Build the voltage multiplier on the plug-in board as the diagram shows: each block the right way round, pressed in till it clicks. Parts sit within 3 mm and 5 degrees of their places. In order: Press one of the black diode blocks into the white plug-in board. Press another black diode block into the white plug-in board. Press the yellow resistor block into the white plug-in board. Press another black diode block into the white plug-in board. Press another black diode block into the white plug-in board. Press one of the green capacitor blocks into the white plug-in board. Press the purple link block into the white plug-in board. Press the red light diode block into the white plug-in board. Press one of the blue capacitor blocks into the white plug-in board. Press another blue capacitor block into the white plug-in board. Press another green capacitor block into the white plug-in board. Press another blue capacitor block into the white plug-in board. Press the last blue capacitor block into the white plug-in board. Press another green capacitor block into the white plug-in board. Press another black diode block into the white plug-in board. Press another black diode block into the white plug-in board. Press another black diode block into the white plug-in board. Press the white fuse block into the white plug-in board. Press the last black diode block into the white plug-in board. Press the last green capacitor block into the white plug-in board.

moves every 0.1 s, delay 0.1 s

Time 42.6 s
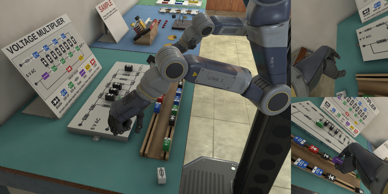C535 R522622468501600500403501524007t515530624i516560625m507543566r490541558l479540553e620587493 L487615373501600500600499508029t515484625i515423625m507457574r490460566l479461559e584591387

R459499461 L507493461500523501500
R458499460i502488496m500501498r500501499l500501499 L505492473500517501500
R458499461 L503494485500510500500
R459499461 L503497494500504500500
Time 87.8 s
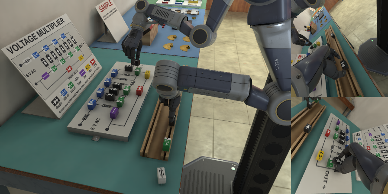C535 R486624500500600499459499409008t515529624i516559626m507545563r490543556l478541551e556586487 L524629413500600500476500403029t515484624i515423625m506457574r490460566l479461559e587589373

R486513496501490501500
R495509498
R500505499
hold
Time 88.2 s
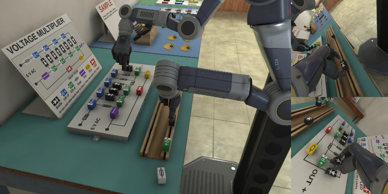C535 R478630498500600500476500403008t515529624i516559626m507545563r490543556l478541551e547581490 L524629413500600500476500403029t515484624i515423625m506457574r490460566l479461559e587589373

R501500500
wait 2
R501500499
R500501498502500499500
R500502497
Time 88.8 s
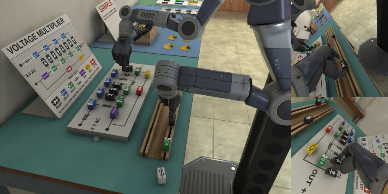C535 R478630498499600500476500403008t515529624i516559626m507545563r490543556l478541551e547581490 L524629413500600500476500403029t515484624i515423625m506457574r490460566l479461559e587589373

R501503498501500499500
R501505499
R501505500
R501504501
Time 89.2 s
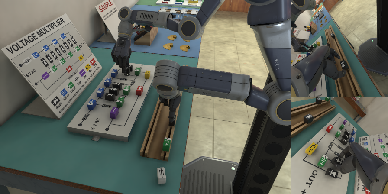C535 R477632498501600502476502403008t515529624i516559626m507545563r490543556l478541551e547581490 L524629413500600500476500403029t515484624i515423625m506457574r490460566l479461559e587589373

R501505500
R501505500
R501504500
R501503500
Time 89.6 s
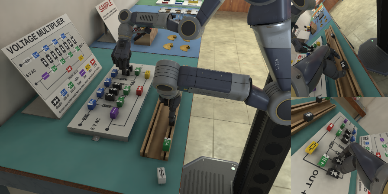C535 R477635498501600502476502403008t515529624i516559626m507545563r490543556l478541551e547581490 L524629413500600500476500403029t515484624i515423625m506457574r490460566l479461559e587589373

hold
hold
R501501500t502510497i502490496 L500509500t500496500i500504500
R501500500t501503499i501496499 L500517500t500495500i500505500
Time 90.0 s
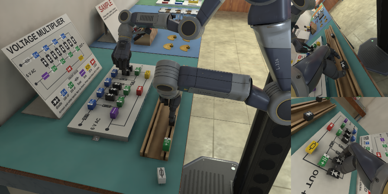C535 R477635498501600502476502403008t515529624i516558626m507545563r490543556l478541551e547581490 L524629413500600500476500403029t515484624i515423625m506457574r490460566l479461559e587589373

R501499500t500499500i500501500 L500516501
R501497500t500498500i500502500 L501510501t500496500i500505500
R501489500t500497500i499503500 L501505500t500496500i500505500
R502480499t500496500i499504500
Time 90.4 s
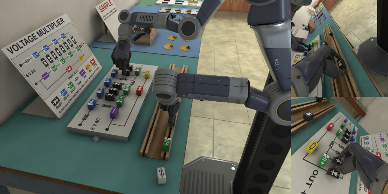C535 R477635498501600502476502403011t515527624i516560626m507545563r490543556l478541551e547581490 L524635413500600500476500403021t515479624i515427625m506457574r490460566l479461559e587588373

R509478496499505500500t500492500i499512499m500500502r500498504l500499502 L501500499500499500500t500501500i500501500
R518482493499513500500t500495500m500499507r500499503l501498505 L501498500t500496499i500505499m500499499r500500499
R531489487499522501500t500498500i500507499m500499505r500498507l500499504 L501488500t501491498i501510498m501500497r500500497l500500498
R542494482499529501500i500502500m500500506 L500478500t501486497i501514497l501500497
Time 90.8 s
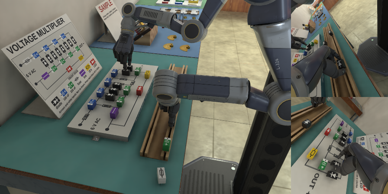C535 R481626496501600501467502406022t515521624i515570625m507544566r490541559l478540553e552584487 L524636413500600500477500403020t515478624i515429625m506457574r490460566l479461559e588588372

R547497482499533500500m500500505r500500504l500500502 L495474502500495500500m500500497r500500497
R547499483499534500500r500500502 L488475505500490500500t501486497i502513497m500500497r500500497l501499497
R545501483500534500500r500500502 L478481509499483500500m500500497r500500497
R544501482500533500500m499500501l500500502e584491536 L467487513499476500500m500500497r500500497l500500498
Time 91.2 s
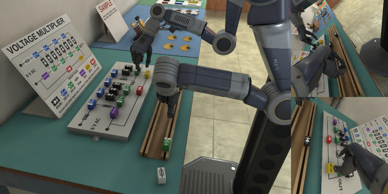C535 R500624488500600501427501432022t515521624i515572625m507544573r490541564l478540557e586594486 L521625414500600501484501401018t515477624i515431625m506457570r490460562l479461556e586590375

R545501481499533500500r500500502e574481534 L461492516500472500500m500500497r500500497l500500498
R545503481499533500500m500500501e562476526 L459497516501469500500
R544505481499532500500m500500501l501500501 L457499516500468500500m500500497r500499497l500499498
R543507481499531500500 L454500517500465501500
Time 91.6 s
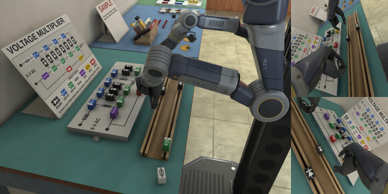C535 R520625480501600501403501476022t515521624i515572625m506544574r490541566l478540559e619587500 L504622421501600500526500403018t515477624i516431625m507457566r490460559l479460553e579592380

R539508483500529500500 L450500519500463501500
R529506487500522501500l500499501 L449500520500462501500m500499498r499499499l500499499
R518505491500514501500 L450500520500462501500
R509503496500507500500 L454506518500465501500
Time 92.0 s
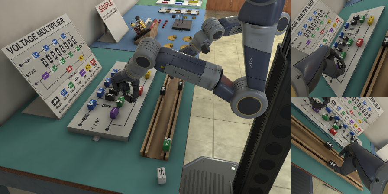C535 R536628473500600500401500517022t515521624i515572625m506543574r490541566l479539559e634578500 L483622429501600500573499431018t515477624i516431625m507456564r490459557l479459552e569594387

L459512516499469502500i501513497m500499499r500498499
L470515512499477502500
L482516508500486501500
L493513503500493501500
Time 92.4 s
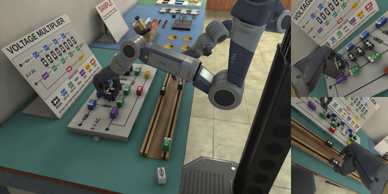C535 R538629472500600500403500523022t515521624i515572625m506543574r490541566l478539560e636577499 L465626436501600500596499471018t515477624i515431625m506455562r490457556l478458551e558593396

L499507500
L502503499
hold
hold
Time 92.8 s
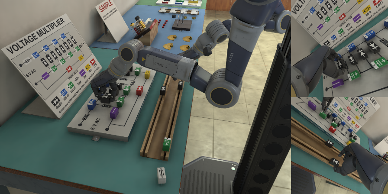C535 R538629472500600500403500523022t515521624i515572625m506543574r490541566l478539560e636577499 L463630437500600500597500477018t515477624i515431625m506455562r490457556l478458551e557593397

hold
L501500500
L501501501500501502500
L502502501500502502500
L502504500
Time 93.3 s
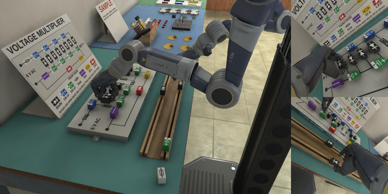C535 R538629472500600500403500523022t515521624i515572625m506543574r490541566l478539560e636577499 L463630437499600500597501476018t515477624i515431625m506455562r490457556l478458551e558593396

L501505499
L501505499
L501505500
L501505500
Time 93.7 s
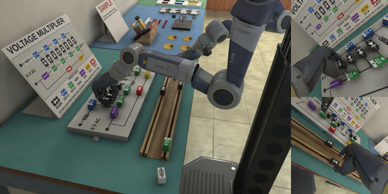C535 R538629472500600500403500523022t515521624i515572625m506543574r490541566l478539560e636577499 L463632437498600500597502475018t515477624i515431625m506455562r490457556l478458551e558593396

L501505500
L501504499
L501503499
hold
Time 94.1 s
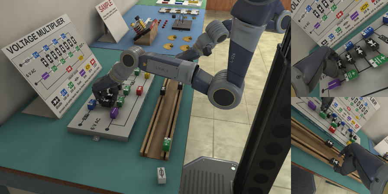C535 R538629472500600500403500523022t515521624i515572625m506543574r490541566l478539560e636577499 L463635437498600500597502475018t515476624i515431625m506455562r490457556l478458551e558593395

hold
hold
R501506499500501500500t500505500i500496500 L501500500t501493499i501507499
R501513499 Lt500499500i500500501
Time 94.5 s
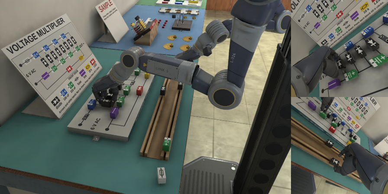C535 R538629472500600500403500523022t515521624i515572625m506543574r490541566l478539560e636577499 L463635437498600500597502475018t515476624i515431625m506455562r490457556l478458551e558593395

R501514500i500495500 L501499500t500502500i500499500
R501511500500500499500t500504500i500495500 L501497500t500503500i500497500
R501508500 L501489499t500504500i500497499
R500504500t500504500i500495500 L501480498t500505500i500494500m500501503r500501502l500501501
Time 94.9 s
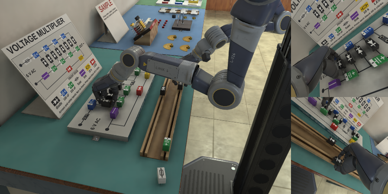C535 R538635472501600500403501524013t516527624i515567625m506543574r490541566l478539560e635577498 L463634437498600500597502475022t515479624i515428626m506455562r490457556l478458551e558593395

Rt499504500i500495500 L505478492500499500500m500501506r500503503l500501504
Ri500495500 L511481484500498499500i500497500r500501505l500501503
Rt500504500i501495500 L518488471500497499500m500500506r500501503l501501505
R501500499t501503499i501496499l500500499 L524493460500496499500m500500506r500499505l500500503
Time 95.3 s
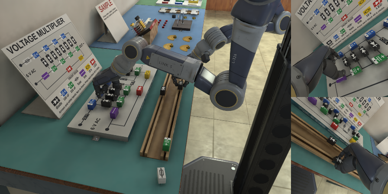C535 R538636472501600500403501524008t515530624i515563626m506543574r490541566l478539560e635577498 L466625432499600500597501477028t515483624i515423626m506456568r490459560l478460554e560594394

Rt501508497i501492497m500500497r500500497l501501498 L528497454500495499500r500501505l500500503
R501498499t502513496i502487495l501500497 L529499451500494499500m500500503r500501505l500500502
R501488500t501513496m500500497r500500497l501501497 L530500450500494499500m500500502
R500478500t501513496m500500497r500500497 L531500450500494500500e538490472
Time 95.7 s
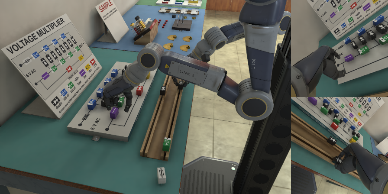C535 R538635472501600500403501524007t515531624i516561625m506544572r490541564l479539558e635577498 L478624411500600500599500485029t515483624i515423625m506456573r490460565l478460558e573593383

R493474502500495500500m500500497r500500497l501500498 L531500451500495500500l501500501e538486473
R483475505500487500500m500500497r500500497l500500498 L530500451500495500500e538483478
R470482508500478500500 L530500450499494499500l500501501e538480483
R459489511500470500500m500500497r500500497l500500498 L530501451499494499500l500501501
